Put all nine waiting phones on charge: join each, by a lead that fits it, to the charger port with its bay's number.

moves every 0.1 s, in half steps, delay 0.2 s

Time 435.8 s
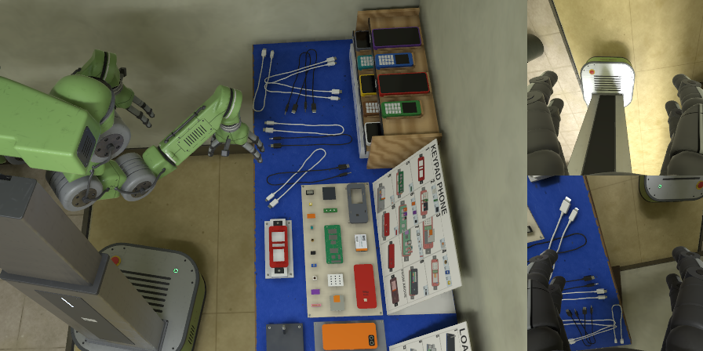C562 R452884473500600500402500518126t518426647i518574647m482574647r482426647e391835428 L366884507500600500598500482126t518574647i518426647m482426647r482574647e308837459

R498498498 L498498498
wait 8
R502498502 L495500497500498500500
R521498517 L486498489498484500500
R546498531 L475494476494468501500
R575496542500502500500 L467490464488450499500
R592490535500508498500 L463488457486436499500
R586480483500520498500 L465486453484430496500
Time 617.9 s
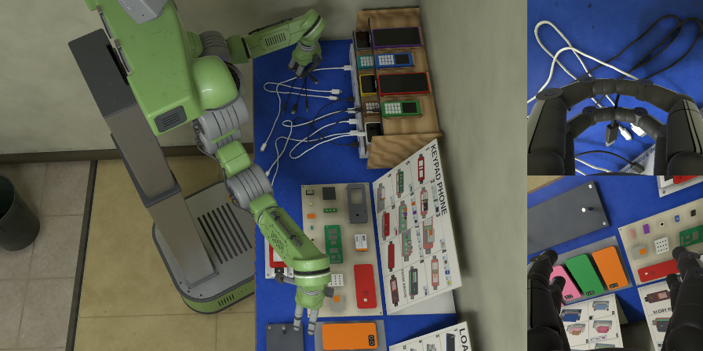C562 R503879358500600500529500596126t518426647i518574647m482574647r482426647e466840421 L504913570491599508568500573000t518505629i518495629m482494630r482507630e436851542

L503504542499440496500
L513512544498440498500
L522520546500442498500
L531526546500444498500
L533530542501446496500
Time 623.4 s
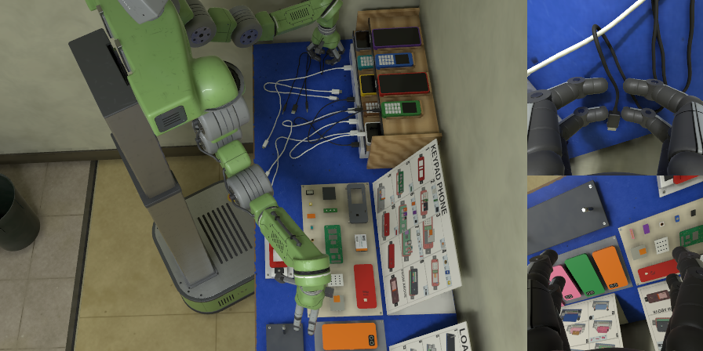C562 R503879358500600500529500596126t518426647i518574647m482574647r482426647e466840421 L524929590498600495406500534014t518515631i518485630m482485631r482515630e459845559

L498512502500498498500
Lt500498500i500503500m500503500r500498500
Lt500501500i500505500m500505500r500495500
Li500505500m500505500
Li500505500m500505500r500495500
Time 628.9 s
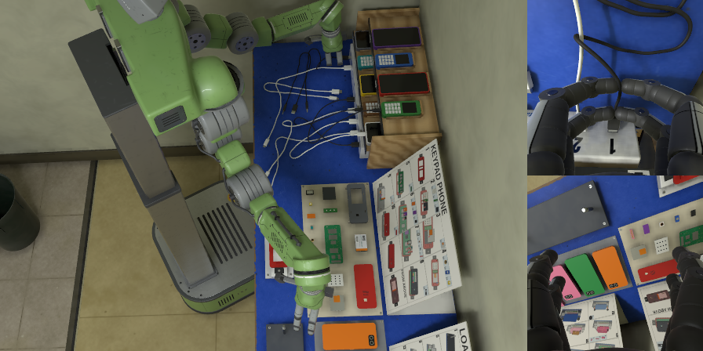C562 R503879358500600500529500596126t518426647i518574647m482574647r482426647e466840421 L532924585510600500495500600000t518512630i518497631m482493631r482508631e456848555

L518492502i500508495r500491495
Lt500494497i500509495m500510494r500490494
Li500510494m500511493r500489494
Lt500493496m500512492r500488493
Li500511493m500513492
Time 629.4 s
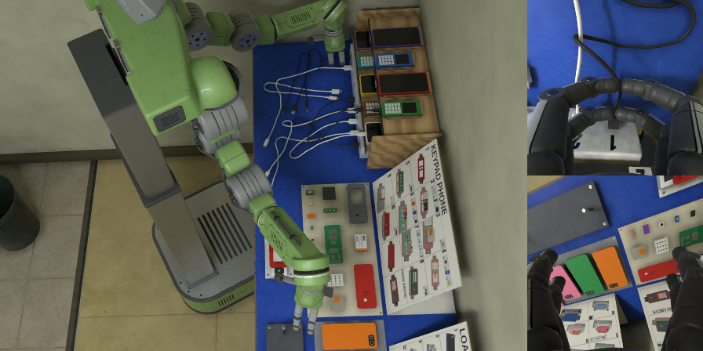C562 R503879358500600500529500596126t518426647i518574647m482574647r482426647e466840421 L533924585509600500495500600000t518512630i518497630m482493631r482508631e458846555

L502496502t500492496i500512492r500487492
L493498503
Lt500496497i500505495m500507494r500493494
L496498501t500504500i500491499m500495498r500505498
Lt500510501i500482500m500486499r500513499
Lt500511502i500481501m500485500r500515500
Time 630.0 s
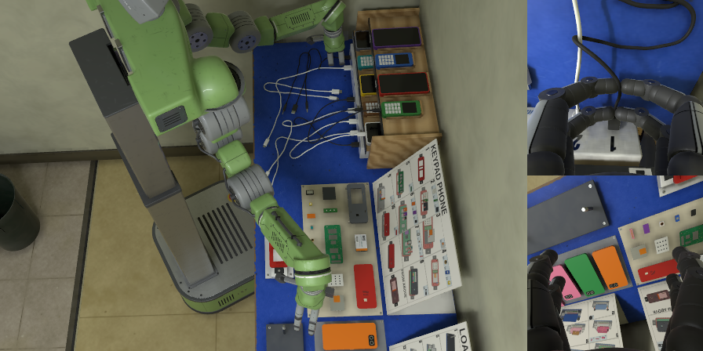C562 R503879358500600500529500596126t518426647i518574647m482574647r482426647e466840421 L533924585510600500495500600000t518512629i518496629m482492630r482509630e457848555

Li500488501r500510501
Lt500502500m500496500
hold
hold
hold
L496498499500496500500
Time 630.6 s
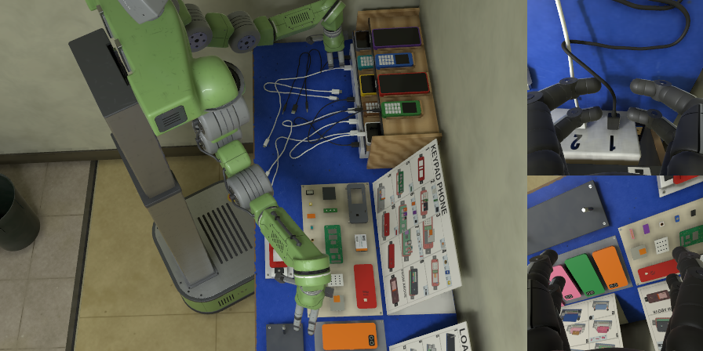C562 R503879358500600500529500596126t518426647i518574647m482574647r482426647e466840421 L533924585510600500495500600029t518522630i518478630m482478630r482522630e457848555

L491492496500478500500
L486484491500462500500
L482472490500472500500
L483464494500488500500
L488474497
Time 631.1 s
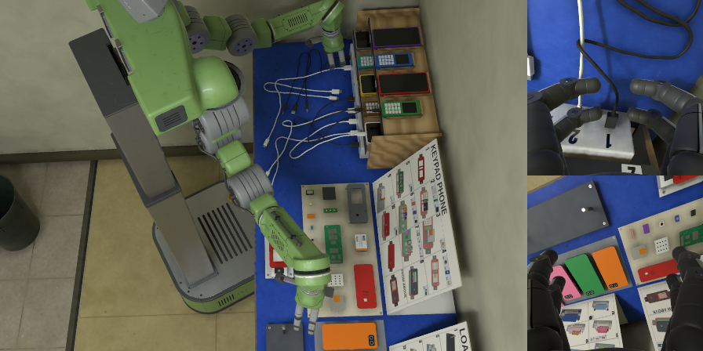C562 R503879358500600500529500596126t518426647i518574647m482574647r482426647e466840421 L530920584510599503477500597029t518522630i518478630m482478630r482522630e453850552

hold
hold
hold
L491472496500508500500t500498500i500502500m500502500r500498500
L484444488500516500500t500497499i500504499m500504499r500496499
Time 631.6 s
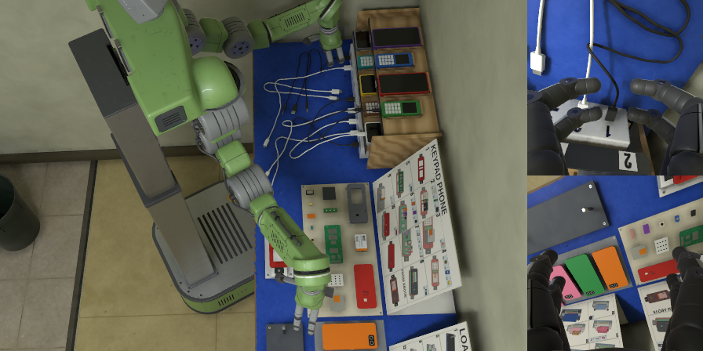C562 R503879358500600500529500596126t518426647i518574647m482574647r482426647e466840421 L529917584510600502475500597029t518522630i518478630m482478630r482522630e452850552

L480420481500522502500t500498500i500501500m500502500r500498500
L474402478500528502500t500497499i500504499m500504499r500496499
L471396473500534502500t500494497i500509496m500509496r500491496
L466408468499540504500t500501501i500500501m500499501r500501501
L456450457499554504500
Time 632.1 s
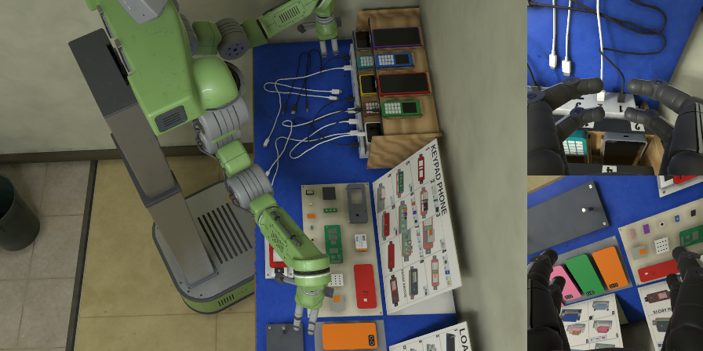C562 R503879358500600500529500596126t518426647i518574647m482574647r482426647e466840421 L524895578510599501497499600018t518517629i518483629m482484629r482516629e447848549

L449494445499568506500
L444524440501574506500
L444538438501574504500i500499500
L446542439499574504500
L448542439501574504500
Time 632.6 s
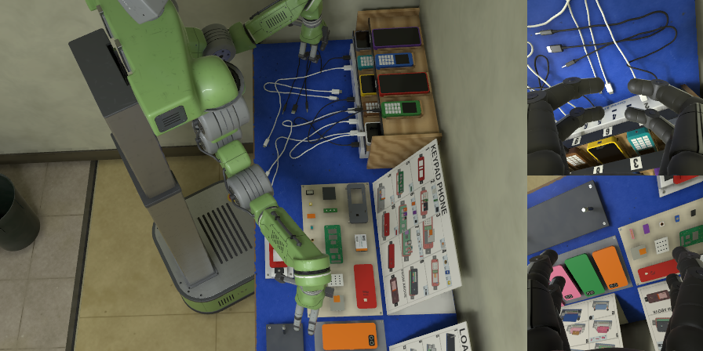C562 R503879358500600500529500596126t518426647i518574647m482574647r482426647e466840421 L511894564506600497555499584024t518520631i518481631m482480631r482520631e436849542

L449544437502574502500
L449544435502572502500
L449544433502572502500
L451542434502572500500
L451542434502574500500
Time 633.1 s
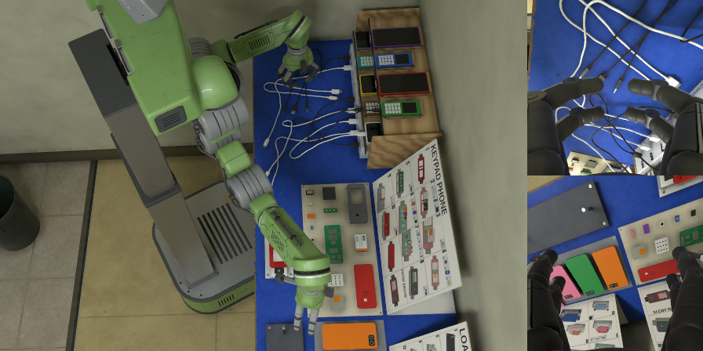C562 R503879358500600500529500596126t518426647i518574647m482574647r482426647e466840421 L497906546501600497596500529024t518520631i518480630m482480631r482520631e421854535

L450542431502574500500
L450542429502572498500
L454542430500568498500
L463542445500554500500
L473542463500536500500
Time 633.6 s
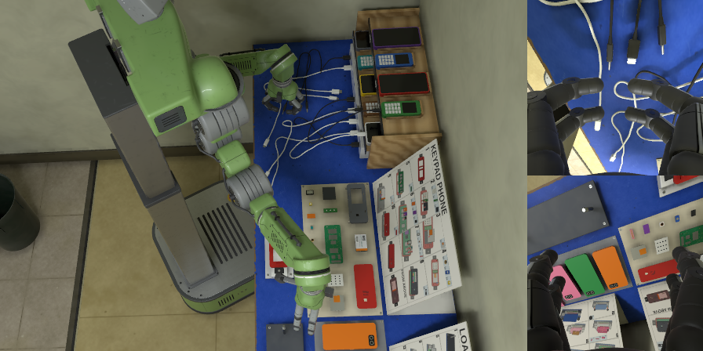C562 R503879358500600500529500596126t518426647i518574647m482574647r482426647e466840421 L485917527500600500592500461024t518520631i518480630m482480631r482520631e408856532

L487526483498518500500
L495508495498506500500
hold
Le498476502
hold
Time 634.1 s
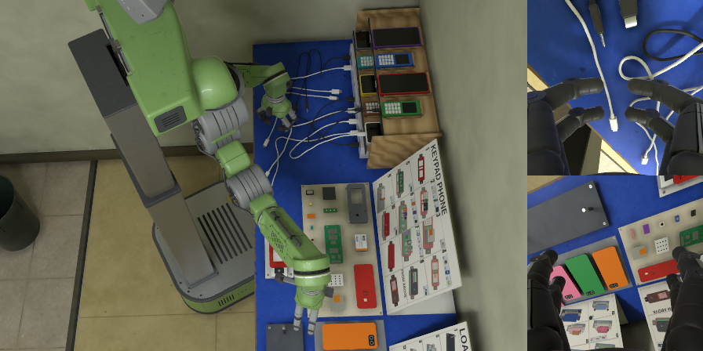C562 R503879358500600500529500596126t518426647i518574647m482574647r482426647e466840421 L481923522500600500584500445024t518520631i518480630m482480631r482520631e405857532

L498500502
hold
L498500500500498500500t500497500i500502500m500502500r500498500
L489506487500492500500t500497499i500503499m500503499r500497499
L477514474500488500500t500498500i500502500m500502500r500498500
L470518469500484500500t500498499i500503499m500503499r500497499
